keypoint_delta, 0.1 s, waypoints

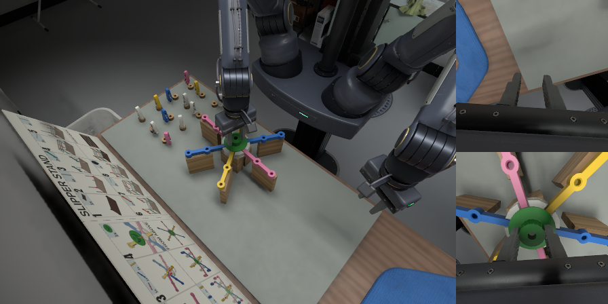R 12 673 508, 0 100 0, -86 0 -51, 36. L 327 608 265, 0 100 0, -37 0 93, 32. Base. Camera 817, -2 83 56, 100 2 0

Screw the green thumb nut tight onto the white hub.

R500502499471500475528500531 L501501500500499500500499499 B500500500
